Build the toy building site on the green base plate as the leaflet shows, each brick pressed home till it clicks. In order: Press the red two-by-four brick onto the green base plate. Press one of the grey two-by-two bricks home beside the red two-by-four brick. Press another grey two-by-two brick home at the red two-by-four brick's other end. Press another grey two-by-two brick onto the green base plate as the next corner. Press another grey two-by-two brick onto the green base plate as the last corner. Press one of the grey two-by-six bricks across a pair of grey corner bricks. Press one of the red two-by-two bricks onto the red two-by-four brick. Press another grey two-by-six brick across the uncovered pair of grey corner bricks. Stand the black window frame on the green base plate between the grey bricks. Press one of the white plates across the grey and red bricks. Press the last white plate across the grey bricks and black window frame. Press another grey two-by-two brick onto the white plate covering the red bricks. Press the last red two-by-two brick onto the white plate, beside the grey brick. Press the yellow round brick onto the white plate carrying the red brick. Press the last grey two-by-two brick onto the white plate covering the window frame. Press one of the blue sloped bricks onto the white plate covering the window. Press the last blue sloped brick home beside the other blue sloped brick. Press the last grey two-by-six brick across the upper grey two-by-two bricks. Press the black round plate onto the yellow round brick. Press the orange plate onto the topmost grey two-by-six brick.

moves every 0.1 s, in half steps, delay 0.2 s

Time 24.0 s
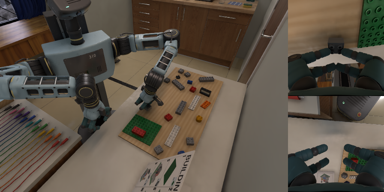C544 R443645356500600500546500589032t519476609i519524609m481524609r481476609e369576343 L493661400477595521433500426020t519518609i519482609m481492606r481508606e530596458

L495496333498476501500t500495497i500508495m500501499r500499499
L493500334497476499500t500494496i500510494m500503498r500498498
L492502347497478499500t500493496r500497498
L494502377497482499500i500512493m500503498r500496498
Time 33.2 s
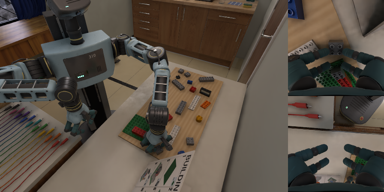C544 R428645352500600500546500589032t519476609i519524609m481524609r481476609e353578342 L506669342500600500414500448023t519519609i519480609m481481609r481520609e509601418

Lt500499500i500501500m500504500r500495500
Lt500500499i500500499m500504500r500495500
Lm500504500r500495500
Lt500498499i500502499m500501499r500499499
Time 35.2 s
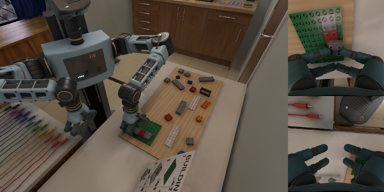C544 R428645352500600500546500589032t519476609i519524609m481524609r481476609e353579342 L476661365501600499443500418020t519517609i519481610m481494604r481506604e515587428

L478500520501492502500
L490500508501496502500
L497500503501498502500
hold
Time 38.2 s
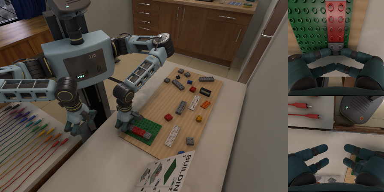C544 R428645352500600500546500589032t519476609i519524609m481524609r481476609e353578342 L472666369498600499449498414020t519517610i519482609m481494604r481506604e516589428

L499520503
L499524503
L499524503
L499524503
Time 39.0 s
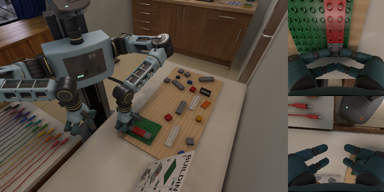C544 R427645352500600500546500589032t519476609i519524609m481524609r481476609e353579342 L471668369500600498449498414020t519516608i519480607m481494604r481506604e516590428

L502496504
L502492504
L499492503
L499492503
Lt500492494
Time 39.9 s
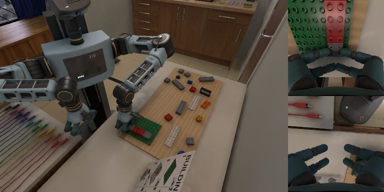C544 R428645352500600500546500589032t519476609i519524609m481524609r481476609e353578342 L471667369498600499449499414020t519517609i519481609m481494604r481506604e516590428

L501504502t500498499i500504499m500501500r500499500
Lt500501500i500499500m500499500r500501500
Lt500504500i500496500m500497500r500503500
L498498501t500506500i500494500m500495500r500505500
L499490503t500507500i500494501m500486502r500514502
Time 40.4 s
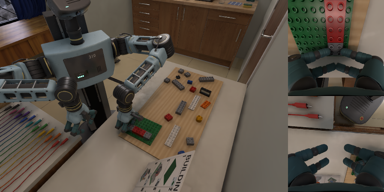C544 R428645352500600500546500589032t519476609i519524609m481524609r481476609e353579342 L472668369498600499449499414022t519518609i519480609m481492605r481507605e516590428

L499476503i500498500m500486503r500514503
L503462507m500489503r500512503e504478514
L516454523m500494502r500507502
L533456547500502500500m500497502
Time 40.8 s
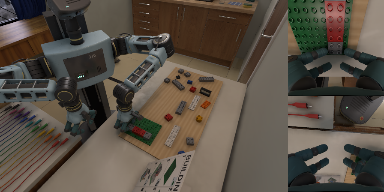C544 R428645352500600500546500589032t519476609i519524609m481524609r481476609e353578342 L472665369498600499449498414033t519524609i519475610m481479607r481520607e516589429

L559468577m500498501r500502501
L579482606500504500500
L597494626502506499500
L605502640502506499500
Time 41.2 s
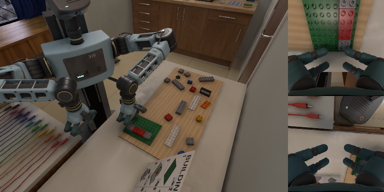C544 R428645352500600500546500589032t519476609i519524609m481524609r481476609e353578342 L479659378498600498448498415033t519525609i519476609m481476609r481524609e522586440

L610506647502508499500e539534685
L614508652
L616508653502508499500
L617508655
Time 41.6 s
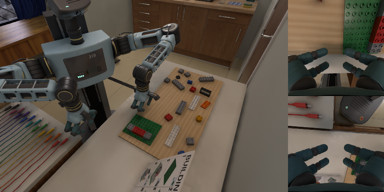C544 R428645352500600500546500589032t519476609i519524609m481524609r481476609e353579342 L495660399499600498445498416033t519525609i519476609m481476609r481524609e530591467

L617508659504508498500
L618508663
L613508670504506498500
L606510675504506498500
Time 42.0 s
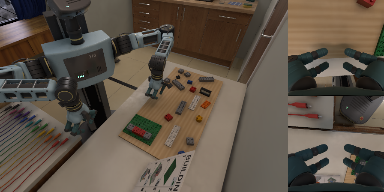C544 R428645352500600500546500589032t519476609i519524609m481524609r481476609e353579342 L514661421498600498442497419033t519525609i519476609m481476609r481524609e524606498

L599510678506508498500
L593510680e380540602
L591508676506506498500e390504585
L591506676505506496500
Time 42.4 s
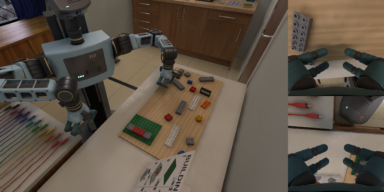C544 R428645352500600500546500589032t519476609i519524609m481524609r481476609e353579342 L530662446498600498439497421033t519525609i519476609m481476609r481524609e507620519

L592504672503506497500
L588504669503508497500e437476537
L584504660
L578504645503506497500
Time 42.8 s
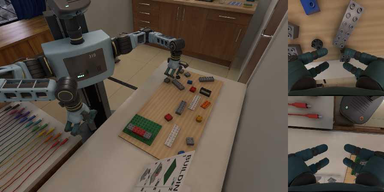C544 R428645352500600500546500589032t519476609i519524609m481524609r481476609e353578342 L544663471499600498437498423033t519525609i519476609m481476609r481524609e493619528

L561504615
L544502584503504497500
L526500552
hold
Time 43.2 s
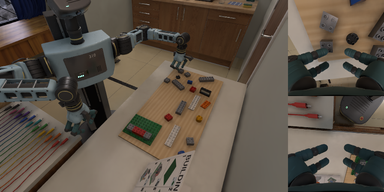C544 R428645352500600500546500589032t519476609i519524609m481524609r481476609e353579342 L554664490499600498435498424033t519525609i519476609m481476609r481524609e489616531

hold
L500498504502500499500
hold
hold
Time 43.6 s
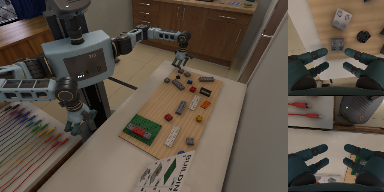C544 R428645352500600500546500589032t519476609i519524609m481524609r481476609e353578342 L556664494500600499434499425033t519525609i519476609m481476609r481524609e489615531

hold
hold
hold
L496498500
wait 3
L494506496
L493514494500498500500
L493524494e501512497
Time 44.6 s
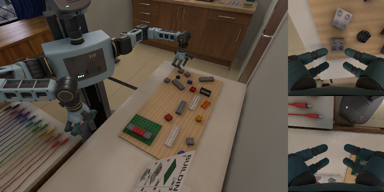C544 R428645352500600500546500589032t519476609i519524609m481524609r481476609e353578342 L556664493500600500434500425033t519525609i519476609m481476609r481524609e489615531

L496528495t500495499i500505499m500505500r500495500e501512497
L497526499e501510497
L497520499t500495500i500505500
L496514502t500495500i500505500m500505500r500495500
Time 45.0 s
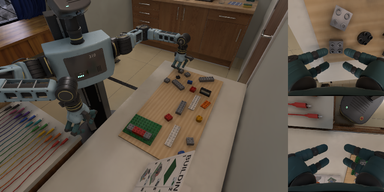C544 R428645352500600500546500589032t519476609i519524609m481524609r481476609e353578342 L555668492500600500435500424027t519521609i519479609m481479609r481521609e489616531

Lt500495500i500505500m500505500r500495500
Lt500495500i500505500m500505500
L498504501t500499500m500505500r500495500
Lt500501500i500501500m500505501r500495501
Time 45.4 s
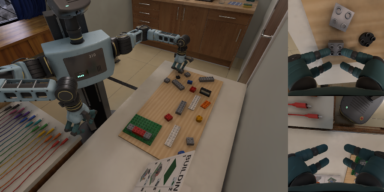C544 R428645352500600500546500589032t519476609i519524609m481524609r481476609e353578342 L555669492500600500435500424020t519517609i519481609m481484609r481516609e489616531

Lm500505500
Lt500498499i500502499m500501499r500499499
Lt500495498i500507497m500504496r500496496
L498500501t500492496i500510494m500506494r500493493
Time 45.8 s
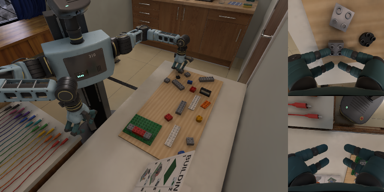C544 R428645352500600500546500589032t519476609i519524609m481524609r481476609e353578342 L555670493500600499435500424020t519518609i519482609m481489609r481512609e489617531

L498494501i500512493m500507494r500493494
L497480499m500505496
L496464495t500492495m500503499r500498499
L484450478
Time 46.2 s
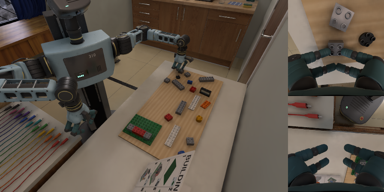C544 R428645352500600500546500589032t519476609i519524609m481524609r481476609e353578342 L555669493500600500435500424020t519517609i519481609m481494604r481507604e489616531

L471446456500498500500e509498496
L451458421500496500500e513500495
L435474393500494500500e518502492
L421488368500494500500e534496483
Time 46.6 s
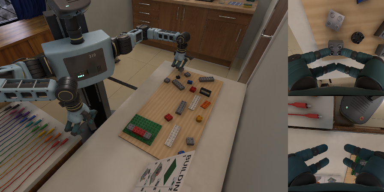C544 R428645352500600500546500589032t519476609i519524609m481524609r481476609e353578342 L552662487500600500435500424020t519517609i519481609m481494605r481507604e490616531

L413494354500494500500e548498475
L409498345500494500500e566492466
L407498340498492501500e582488453
L403500337498492501500e598480435
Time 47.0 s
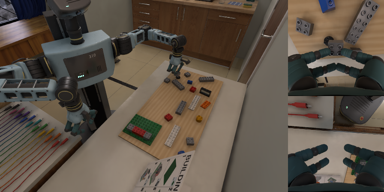C544 R428645352500600500546500589032t519476609i519524609m481524609r481476609e353578342 L541661467501600501438501422020t519517609i519481609m481494605r481507604e496615528

L401500331499492503500
L396500331499492503500
L391500329
L383500334496494502500
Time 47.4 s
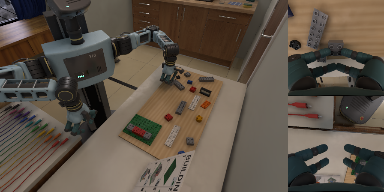C544 R428645352500600500546500589032t519476609i519524609m481524609r481476609e353579342 L527661442501600501441501419020t519517609i519481609m481494605r481507604e512611516

L374500340496494502500e592454322
L368498347496492502500e575452312
Re501494502 L369498353498492501500
L372498356498492501500
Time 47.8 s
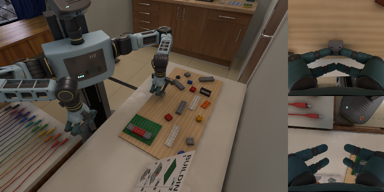C544 R428645352500600500546500589032t519476609i519524609m481524609r481476609e353578342 L509661418500600501444501417020t519517609i519481609m481494605r481507604e527605491

L377500361498492501500
L382500369496492502500
L391500381
L413500406496494502500
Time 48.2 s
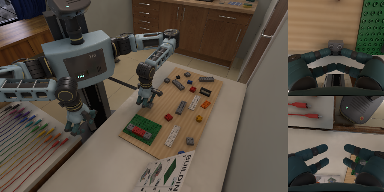C544 R428645352500600500546500589032t519476609i519524609m481524609r481476609e353578343 L491661397501600501447502415020t519517609i519481609m481494605r481507604e531598461

L438498430
L463500459
L481500480
hold
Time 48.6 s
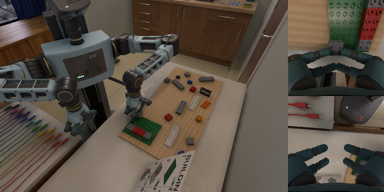C544 R428645352500600500546500589032t519476609i519524609m481524609r481476609e353578343 L480661384501600501449501414020t519517609i519481609m481494605r481507604e526597444

hold
hold
hold
hold
hold
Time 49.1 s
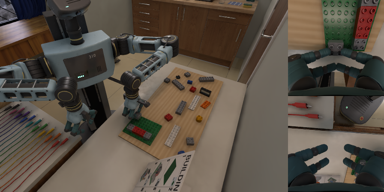C544 R428645352500600500546500589032t519476609i519524609m481524609r481476609e353578343 L479661383500600500449500414020t519517609i519481609m481494605r481507604e526597443

hold
L501500502
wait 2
L501516502502500499500
L501530502
L501534502
L501528502502500499500
L499518503
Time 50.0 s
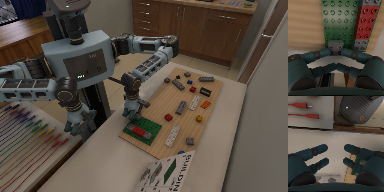C544 R428645352500600500546500589032t519476609i519524609m481524609r481476609e353578343 L480663383500600501449501414020t519517609i519481609m481494605r481507604e526599442

hold
hold
hold
hold
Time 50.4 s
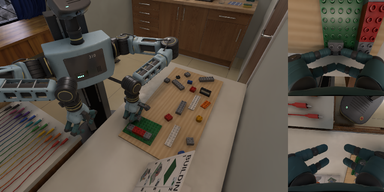C544 R428645352500600500546500589032t519476609i519524609m481524609r481476609e353578343 L480666383501600501449502414020t519517609i519481609m481494605r481507604e526600442

hold
L498502501
L498504501497500499500
L498506501
L498508501
L499510503t500492496i500513491
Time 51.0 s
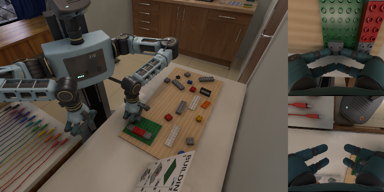C544 R428645352500600500546500589032t519476609i519524609m481524609r481476609e353578343 L480667383501600501449501414020t519517609i519481609m481494605r481507604e526600442

L501514502
L501518502
L501524502
L501524502
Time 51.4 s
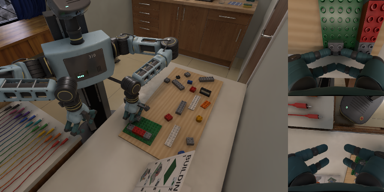C544 R428645352500600500546500589032t519476609i519524609m481524609r481476609e353578343 L480668383501600500449501414020t519517609i519481609m481494605r481507604e526600442

L501524502503500501500
Li500513494
L502516504
L502508504
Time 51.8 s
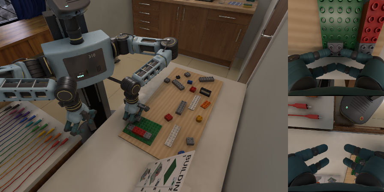C544 R427645352500600500546500589032t519476609i519524609m481524609r481476609e353578343 L479668383502600499449500414020t519517607i519480607m481494605r481507604e526601442

L500502504
L500496504
L499494503
L499492503
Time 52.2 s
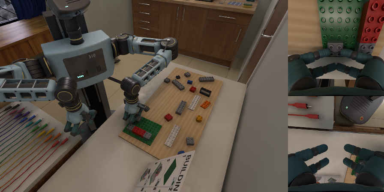C544 R428645352500600500546500589032t519476609i519524609m481524609r481476609e353578343 L480668383502600500449501414020t519517608i519481608m481494605r481507604e526601442

hold
hold
hold
hold
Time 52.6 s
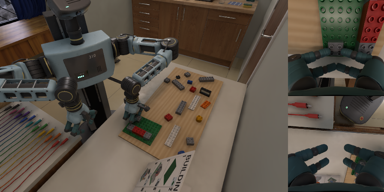C544 R428645352500600500546500589032t519476609i519524609m481524609r481476609e353578343 L480667383501600501449501414020t519517609i519481610m481494605r481507604e526600442

hold
L501502502t500496497i500507496m500501499r500499499
L501504502t500501500i500500499m500499500r500500499
Lt500502500i500498500m500498500r500502500
Lt500505500i500495500m500496500r500504500
L498498501t500507501i500493502m500486502r500513502
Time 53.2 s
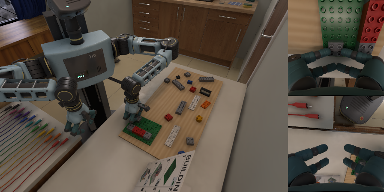C544 R428645352500600500546500589032t519476609i519524609m481524609r481476609e353578343 L480668383501600501449501414021t519518609i519481609m481493605r481508604e526601442

L499490503t500505500i500496500m500485503r500514503
L499476503r500512504
L503462507m500493502
L516456522500502500500
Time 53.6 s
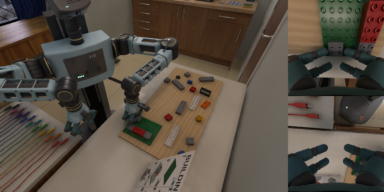C544 R428645352500600500546500589032t519476609i519524609m481524609r481476609e353578343 L480667383501600501449501414032t519524609i519476610m481480607r481520607e526600442

L535456542500506500500m500498501r500502501e518482558
L561468574500512500500e526490598
L585482599500516500500m500499501e529502635
L603494622500520500500e521514669
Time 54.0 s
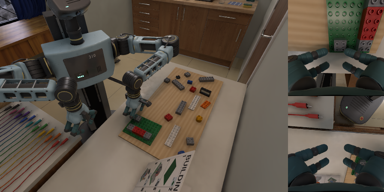C544 R428645352500600500546500589032t519476609i519524609m481524609r481476609e353578343 L484660388501600500447501415032t519524609i519476609m481477609r481523609e528598449

L615502634500522500500
L617504640502522499500
L618506641502522499500
L619506643502522499500
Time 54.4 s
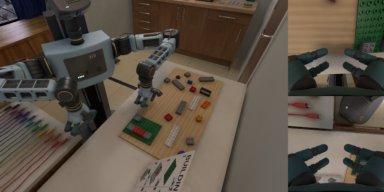C544 R428645352500600500546500589032t519476609i519524609m481524609r481476609e353578343 L500660406501600499439500421032t519524609i519476609m481476609r481524609e531601476

L620508645502524499500
L620508645502524499500
L620508647504524498500
L618508648504522498500
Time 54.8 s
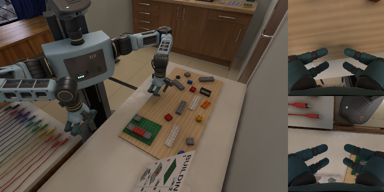C544 R428645352500600500546500589032t519476609i519524609m481524609r481476609e353578343 L519661427500600499430499429032t519524609i519476609m481476609r481524609e522608504

L620506647504522498500
L618508648502522499500e422522572
L620506647502522499500e436518553
L618506648502524499500e447518540
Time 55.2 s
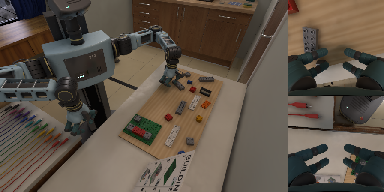C544 R428645352500600500546500589032t519476609i519524609m481524609r481476609e353578343 L537662448500600499422499437032t519524609i519476609m481476609r481524609e509612519

L618508646501524497500e466508523
L612506637501522497500e477504516
L601506627503520497500e493498505
L582504602503516497500e500498500
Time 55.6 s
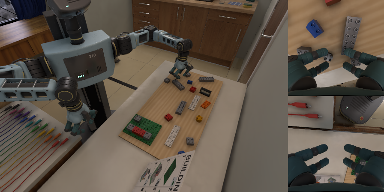C544 R428645352500600500546500589032t519476609i519524609m481524609r481476609e353578343 L555663469499600499415498447032t519524609i519476609m481476609r481524609e502614524

L558502576
L534500544
L516498523502504499500
L506498510502502499500
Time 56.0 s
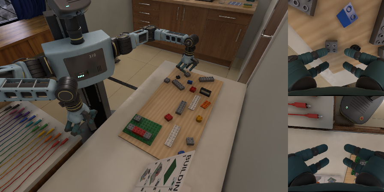C544 R428645352500600500546500589032t519476609i519524609m481524609r481476609e353578343 L565664482500600499412499453032t519524609i519476609m481476609r481524609e502614524

L502498504
hold
hold
hold
hold
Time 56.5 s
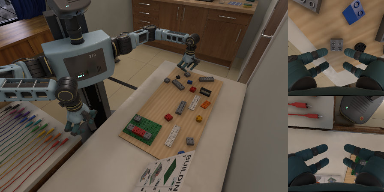C544 R428645352500600500546500589032t519476609i519524609m481524609r481476609e353578343 L567664483500600500411500454032t519524609i519476609m481476609r481524609e502614524

L497498499
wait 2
L496506500
L495514498
L496524500
L496528500t500495500i500505500m500505500r500495500
L496526502
